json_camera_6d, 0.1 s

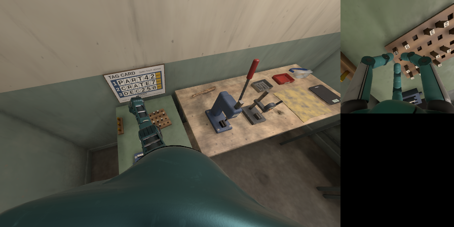R -237 17 914, 11 50 86, 83 43 -35, 21, tips 0 -19 153, 16 9 153, -16 9 153. Base. Camera 858, 0 -54 -84
{"arm": {"position": [-0.237, 0.017, 0.914], "rotation": [0.547, -0.754, 0.364, 0.829, 0.431, -0.355], "gripper": 0.021, "thumb": [0.000, -0.019, 0.153], "index": [0.016, 0.009, 0.153], "middle": [-0.016, 0.009, 0.153]}, "base": [0.000, 0.000, 0.000]}

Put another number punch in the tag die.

{"arm": {"position": [-0.238, 0.018, 0.922], "rotation": [0.547, -0.757, 0.357, 0.829, 0.433, -0.353], "gripper": 0.021, "thumb": [0.000, -0.019, 0.153], "index": [0.016, 0.010, 0.153], "middle": [-0.016, 0.010, 0.153]}, "base": [0.000, 0.000, 0.000]}
